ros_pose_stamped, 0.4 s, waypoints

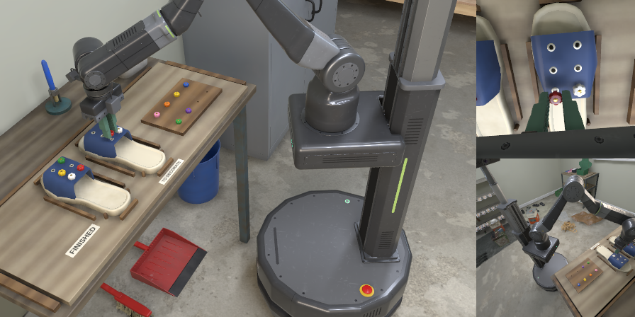R 658 114 114, 0 0 -100, -47 -88 0, 16. Base. Camera 305 1174 996, 1 -73 -69, -100 1 -4
pose: {position: {x: 0.6583, y: 0.1140, z: 0.1142}, orientation: {x: -0.971, y: 0.240, z: 0.002, w: 0.000}}
gripper: {position: 0.0165}
base: {forward: 0.0000, left: 0.0000, turn_left: 0.000}

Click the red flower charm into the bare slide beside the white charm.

pose: {position: {x: 0.6585, y: 0.1139, z: 0.1001}, orientation: {x: -0.971, y: 0.240, z: 0.001, w: 0.001}}
gripper: {position: 0.0004}
base: {forward: -0.0001, left: 0.0000, turn_left: 0.000}
